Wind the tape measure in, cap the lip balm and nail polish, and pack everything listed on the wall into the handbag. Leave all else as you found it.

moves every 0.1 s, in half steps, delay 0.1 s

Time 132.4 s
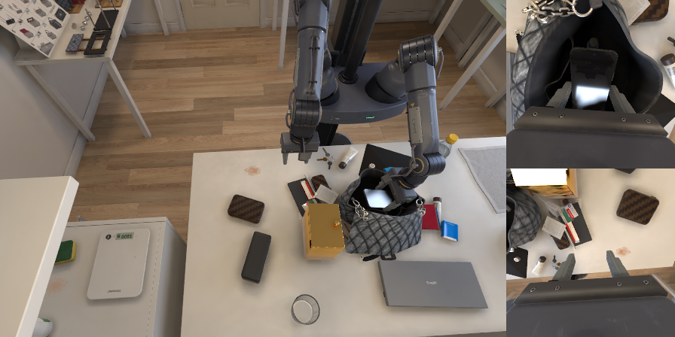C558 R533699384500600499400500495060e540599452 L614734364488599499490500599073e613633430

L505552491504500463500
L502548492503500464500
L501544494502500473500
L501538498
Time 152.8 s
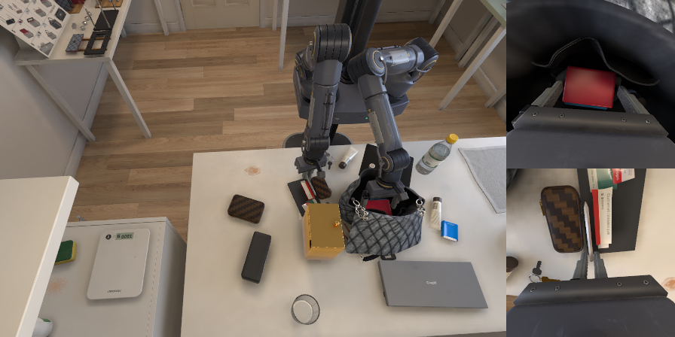C558 R552749399500600499405499469011e551616425 L613744361505595470401502490106e589650444

R501500503
R501500503500500500497
hold
hold
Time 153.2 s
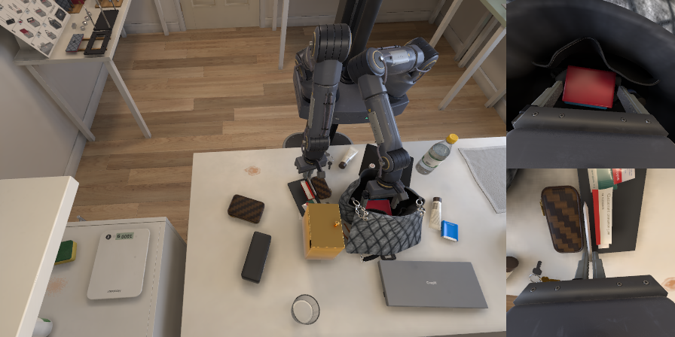C558 R552749399500600499405500469006e550616425 L613744361505595470401502490106e589650444

R501474503 L502472501
R504448500500498500500 L502442501
R517418491500488500500 L502408504
R532406482500476500500 L503392507500500500497
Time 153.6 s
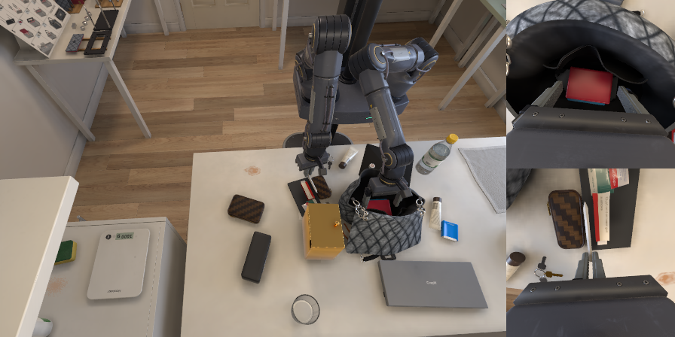C558 R553740398500600500406500466006e550610432 L613733361505595470401502490106e590644447

R552404468500462500500 L511382516502498501500
R567410458500452500500 L522390534506498501500
R575422452501444503500 L540434566514496504500
R585432448499438502500 L558474595520494505500
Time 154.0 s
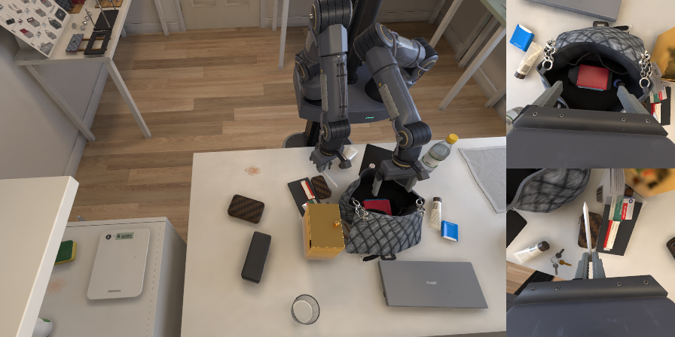C558 R565721389500600499422499437006e551604440 L618712368504597474401501488103e592632454

R591454445500432500500e529514478 L565506609522494506497
R595470438500428500500 L566518612523494504500
R599482436500426500500 L565532609523492504497e523470504
R599486436500424500500 L561546601521492503500
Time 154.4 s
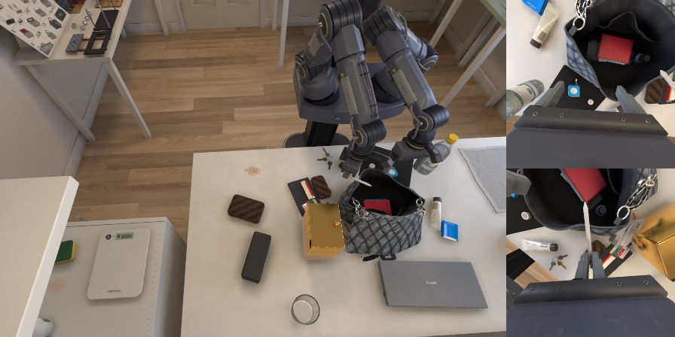C558 R584713376499600500463499407006e557608434 L631716390502600490401500483097e596624458

R594488440500428500500 L547572577517496503497
R584492445500436500500 L532592556512498503500
R556510464498458499500 L518582532506498501497
R528524484498478499500 L510556518
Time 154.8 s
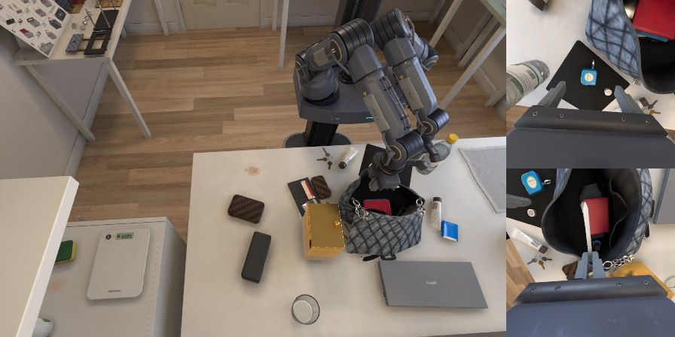C558 R601713365499600500507500400006e565617424 L639732402500600499402499481091e599626451

R509520496 L504528509502498501497
hold
L501500503500500500497
hold
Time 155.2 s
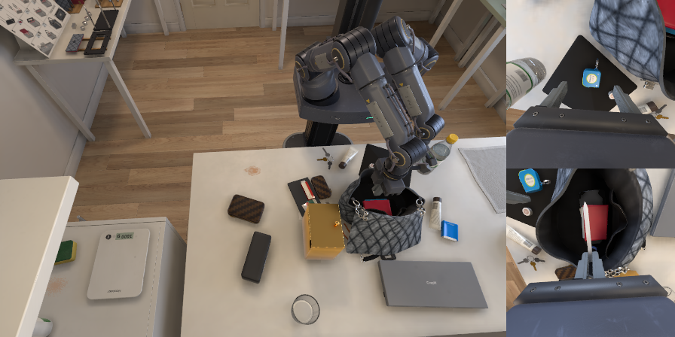C558 R602715364500600500510500401006e565619423 L639736403499600500402499480085e599627449

R501498503 L499500502500500500497
hold
L502498501500500500497
L502498501
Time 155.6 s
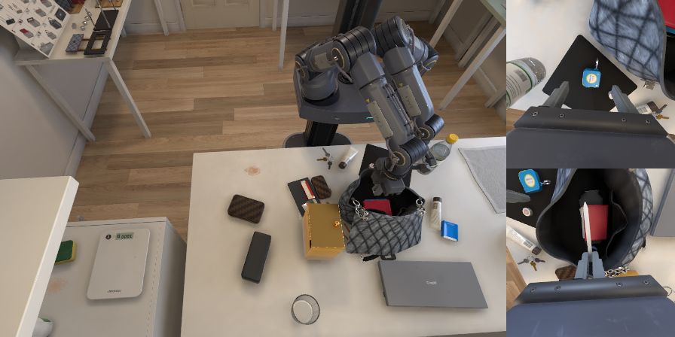C558 R602715364500600500510500401006e565619423 L639736403499600500402499480079e599628449

L501498503500500500497
hold
L499500502500500500497
hold
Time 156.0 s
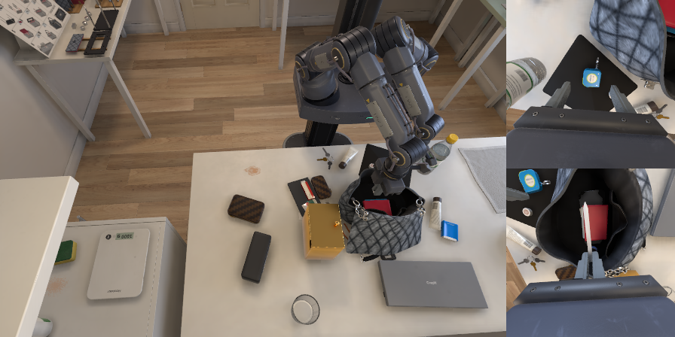C558 R602715364500600500510500401006e565619423 L639736403499600500402499480073e599628449

L502498501500500500497
R499510502 L501508503
R499532502 L498528503498498499497
R499558502 L495544504499496497500
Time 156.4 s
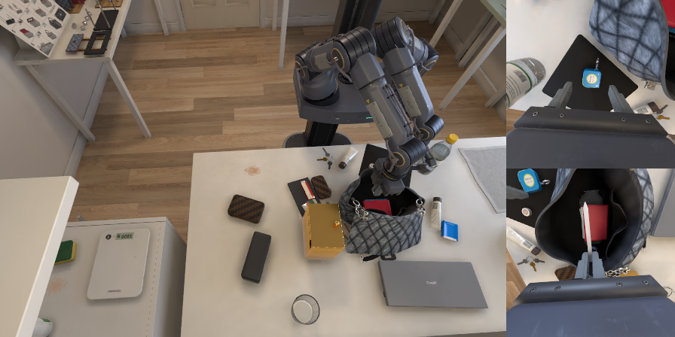C558 R602718364500600500510500401006e566620422 L639739403500600500402500480067e599629447

R502578501 L493550503501494498497
R499584502 L496546502
R499582502 L499538502499498502497
R501570503 L499526502
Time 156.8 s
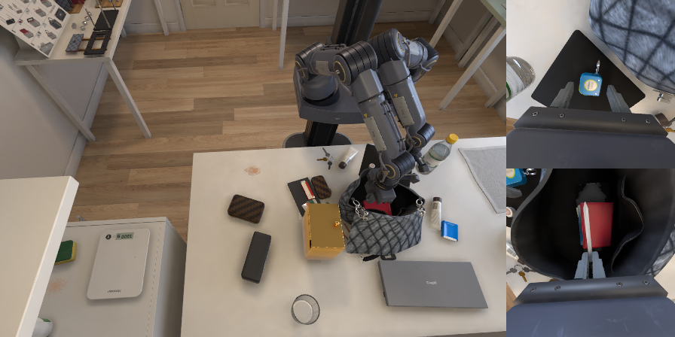C558 R602735364500600500510500401006e568628416 L638748404500600500403500477061e598635443

R502552501 L501510503500500500497
R502532501500500500509
R501514503 L499498502500500500497
R501502503
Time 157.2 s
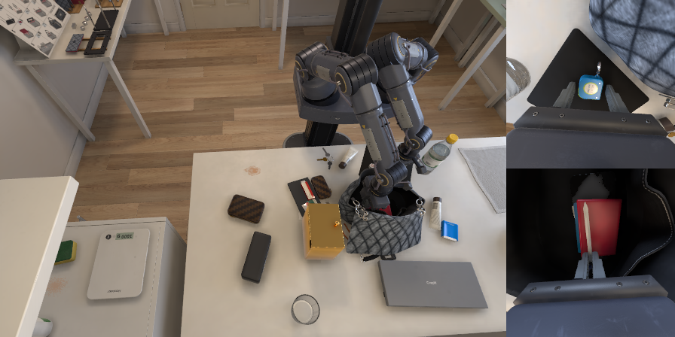C558 R602743364500600500510500401006e570633414 L638750404500600500403500477055e598636442

L500500500500500500497
hold
L501498503500500500497
L501498503
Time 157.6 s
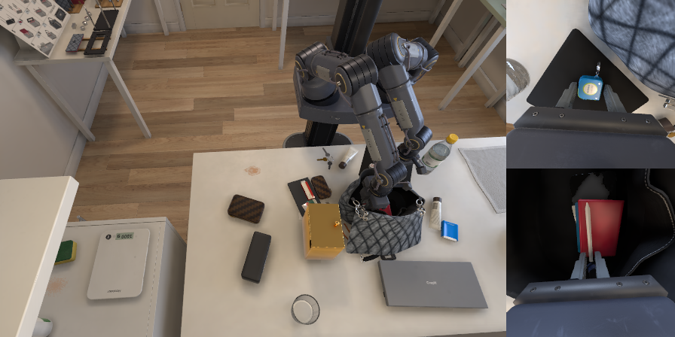C558 R602743364500600500510500401015e570633414 L638750404500600500403500477049e598636442

L501498503498500499497
hold
L499500502500500500497
hold
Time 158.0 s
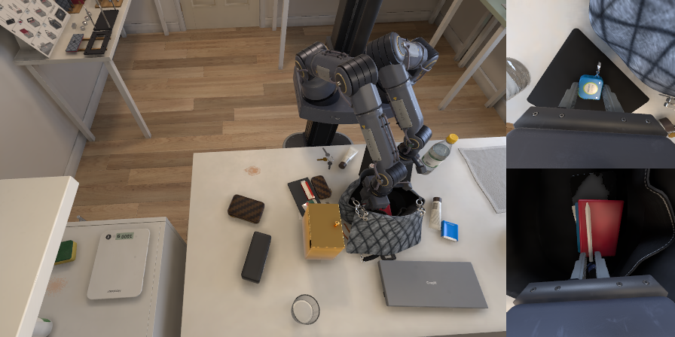C558 R602743364500600500510500401015e570633414 L638750404501600500403501477043e598636442

L502498501500500500497
hold
R499486502 L501486503
R499462502 L499462502
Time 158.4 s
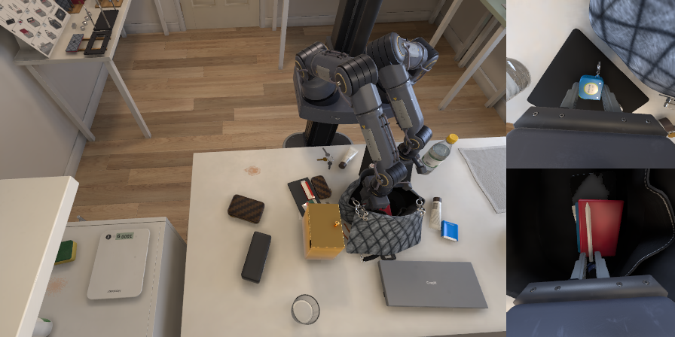C558 R602743364500600500510500401015e570632414 L638749404501600500403501477042e598635443

R501430503 L498432496500508500500
R502400504 L496406484502522501500
R497384505500504500540 L492392467507544500500
R485382510500516500540 L488392451511566497500
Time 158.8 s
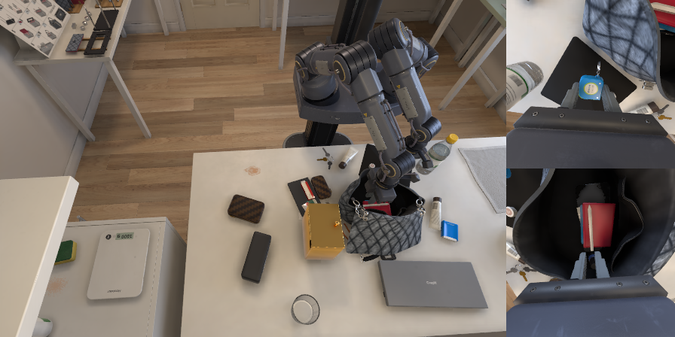C558 R602724364500600500509500400015e566623420 L637731400501600502400501493042e599626450

R467406520500536500540 L485406440511578497500
R444448536500560500540 L485422435512584496500
R427492548500578500537e479456543 L487444436512584496500
R421518551500586500500e484464539 L485462435511586493500
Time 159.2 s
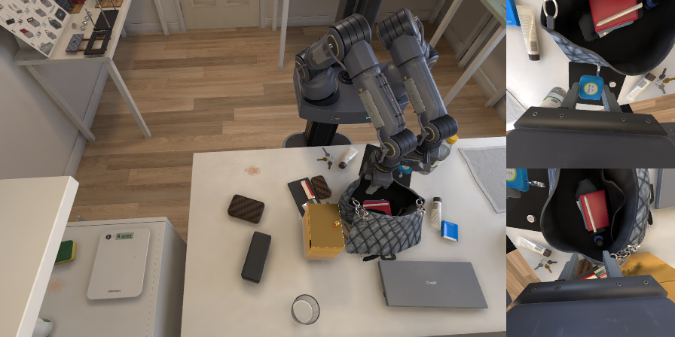C558 R591712371500600499470499405060e560611430 L634715387507599509414502551042e604622448

R424538550500584500500 L484476437508584491500
R422560549500584500500 L482480436506586490500e492532474
R425576548500580500500 L484482437505582491500e483540478
R431584545500574500500 L485486442503578490500e481540482
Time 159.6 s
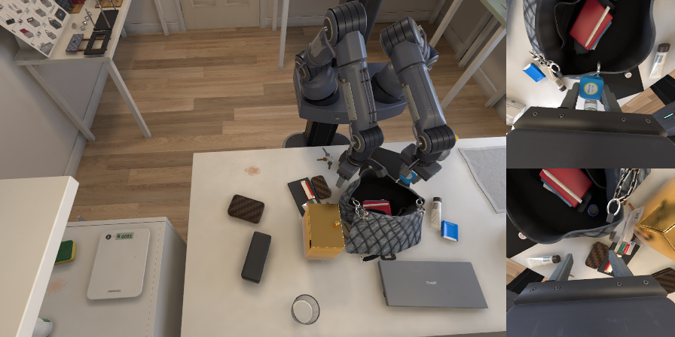C558 R575724381500600499421500439068e559608434 L630710373519598506458502591042e604628443

R442574538500562500500 L490498454502562492500e481538484
R455558529500548500500 L494520471501540494500e480538486
R474534517500530500500 L498528487499518497500e487528490
R490514508 L499516497498506499500
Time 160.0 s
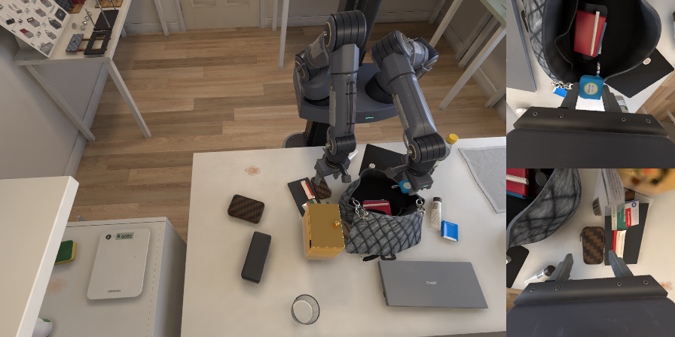C558 R566736387500600499405500470068e559612430 L628713366525597501489502599042e600635440

hold
R501498503500500500500 L501498503
hold
R501508503500500500497 L502508501
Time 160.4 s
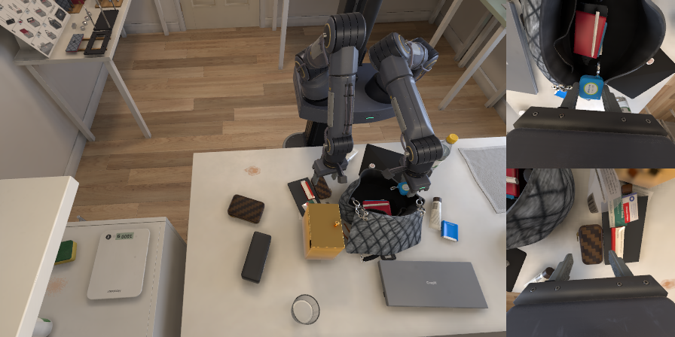C558 R565737387500600499404500472068e559612430 L628713366525597500490502599042e600635440

R496532507502500501500 L502528501
R495548509 L501552503
R499548506 L501568503
R506536506 L505572503
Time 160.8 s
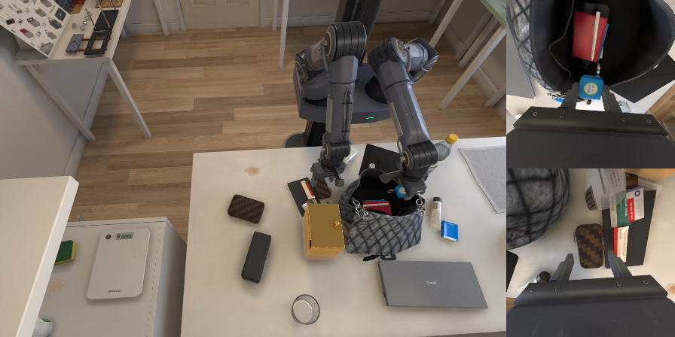C558 R565745388500600500404500472065e560617424 L628723366525597500490502599042e599640438

R518520509 L508570502
R523512509 L511566502
R516514507 L511560502
R507514504500500500497 L511552502
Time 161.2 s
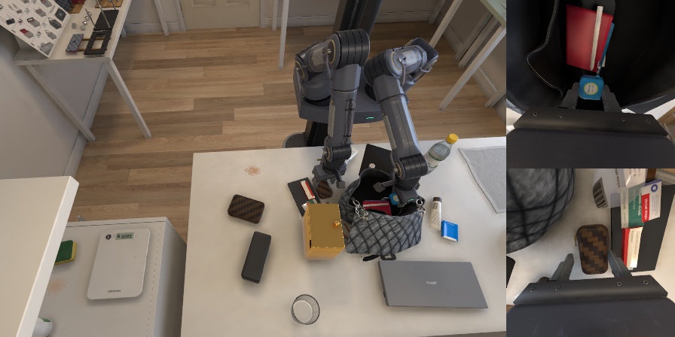C558 R568749390500600500404500472065e563619422 L630738366525597500490502599042e598647435

R502508504 L506542501
L502528501499500502508
L501514503
hold
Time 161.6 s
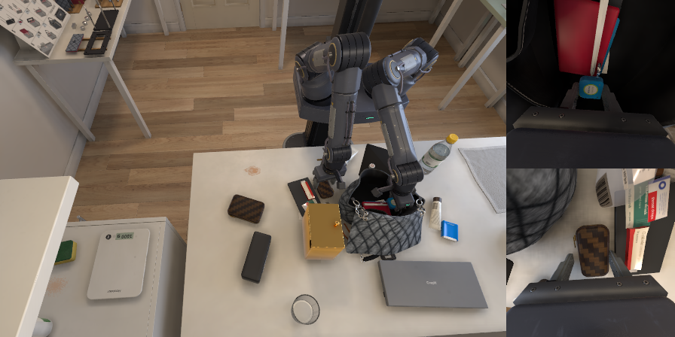C558 R568751390500600500404500472062e563620422 L631744366524597500490502599043e598650433

R502498501500500500497
hold
R502498501500500500497
hold
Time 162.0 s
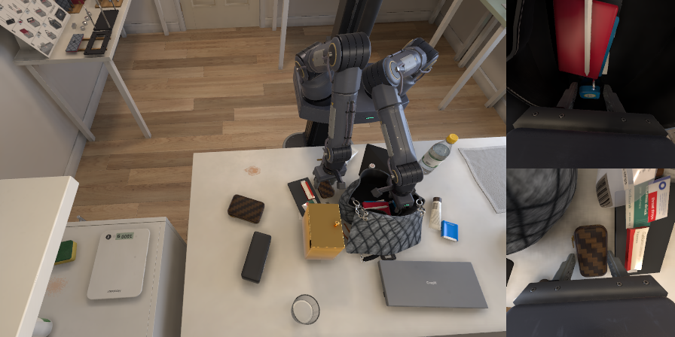C558 R568750390500600501404500472056e563620422 L631744366524597500490502599050e598650433

R499500502500500500497
hold
R501498503500500500497
hold
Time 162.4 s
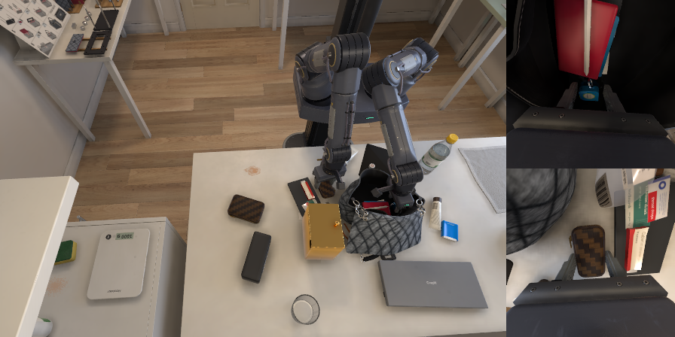C558 R568751390500600501404500472052e563620421 L631744366524597500490502599050e598650433

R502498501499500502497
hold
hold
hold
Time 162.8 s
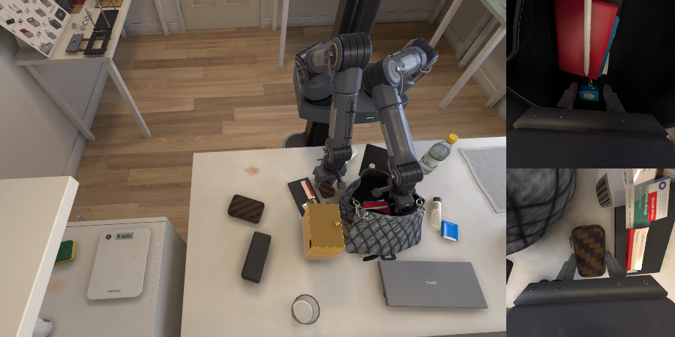C558 R568751390499600500404499472052e563620422 L631744366524597500490502599050e598650433

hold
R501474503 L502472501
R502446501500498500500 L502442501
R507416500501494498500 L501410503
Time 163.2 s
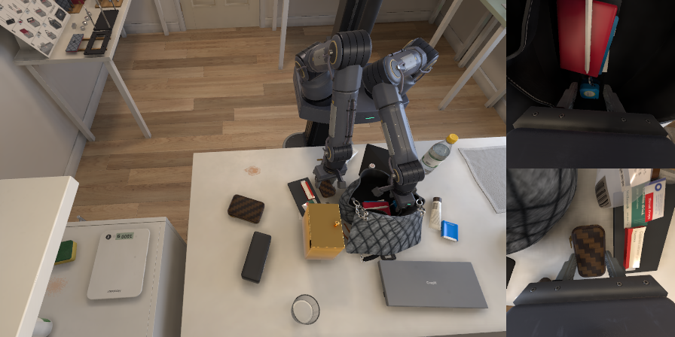C558 R568745390499600500404499471052e562617425 L631739366524597500490503599050e598647434

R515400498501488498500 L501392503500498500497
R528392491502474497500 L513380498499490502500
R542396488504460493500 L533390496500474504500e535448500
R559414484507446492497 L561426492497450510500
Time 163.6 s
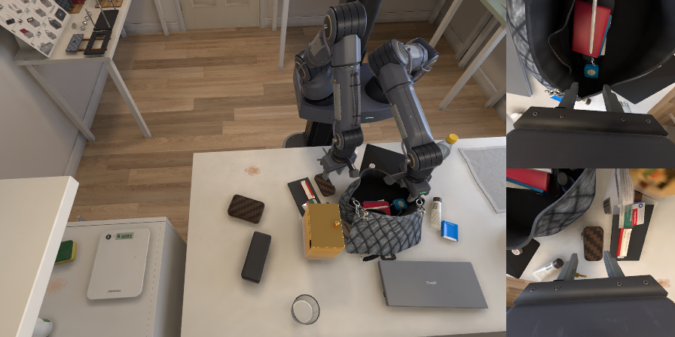C558 R573724388502600502411503455049e557606436 L633716365523597502481503598047e602636437

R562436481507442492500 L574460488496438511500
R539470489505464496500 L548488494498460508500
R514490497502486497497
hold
